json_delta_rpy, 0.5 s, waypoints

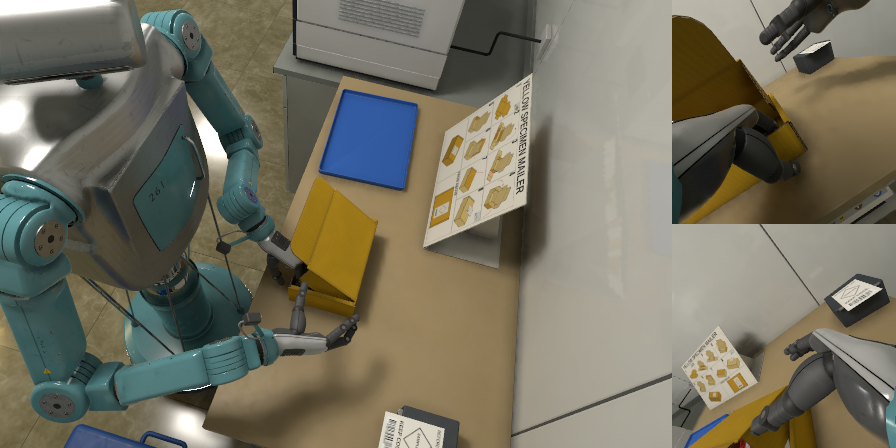R 501 -119 1004, 19 97 -16, 94 -23 -24, 96, tips 15 -12 123, 21 106 124, 4 106 125. L 392 -42 880, 14 -25 -96, -99 3 -15, 23, tips 15 -28 125, 21 -66 126, 4 -66 126. Base. Camera 546 -470 1843, -8 54 -84, 96 26 7

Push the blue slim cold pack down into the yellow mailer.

{"right": {"position": {"x": -0.2, "y": 0.0, "z": -0.4}, "thumb": {"thumb_x": 0.0, "thumb_y": -0.1, "thumb_z": 0.0}, "index": {"index_x": -0.1, "index_y": -0.1, "index_z": 0.0}, "middle": {"middle_x": 0.1, "middle_y": 0.1, "middle_z": 0.0}}, "left": {"position": {"x": -0.4, "y": -0.4, "z": -9.8}, "rotation": {"roll": 0.3, "pitch": 0.9, "yaw": 0.0}, "thumb": {"thumb_x": 0.1, "thumb_y": 0.1, "thumb_z": 0.0}, "index": {"index_x": 0.0, "index_y": 0.2, "index_z": -0.4}, "middle": {"middle_x": -0.1, "middle_y": -0.4, "middle_z": 0.3}}}
